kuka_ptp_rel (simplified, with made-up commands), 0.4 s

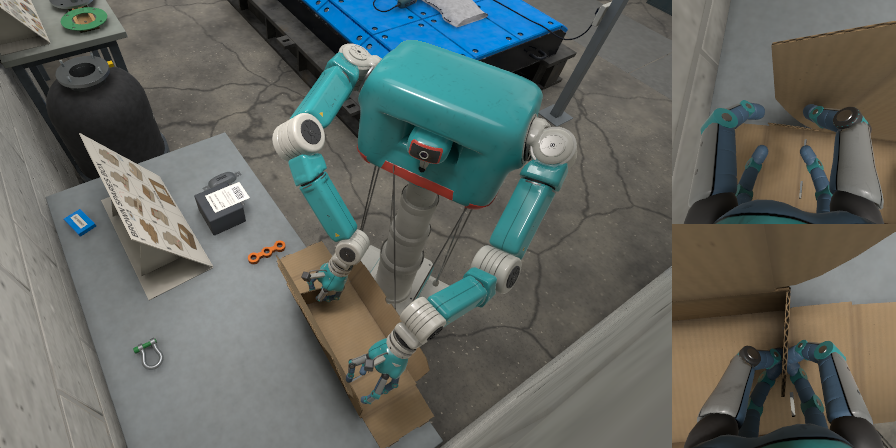R joints 95 15 -117 81 79 -59 -97, 493 -82 879, 32 -23 -92, -94 -21 -28, 0, tips 0 -6 121, 10 0 115, 0 7 122, -9 0 118. L joints 51 9 -10 67 22 -77 135, 669 145 989, 55 -22 -81, 26 -87 42, 59, tips 0 36 123, 36 0 123, 0 -36 123, -36 0 123. Torso joints 528. Base. Camera 965 198 1953, -53 -28 -80, -52 85 5

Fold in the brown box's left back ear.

L: PTP_REL {A1 0.67, A2 2.03, A3 1.70, A4 -8.05, A5 2.35, A6 2.92, A7 -5.37}
L: GRIP(59.8)
L: SET_thumb({thumb_x 0.0, thumb_y 0.2, thumb_z 0.9})
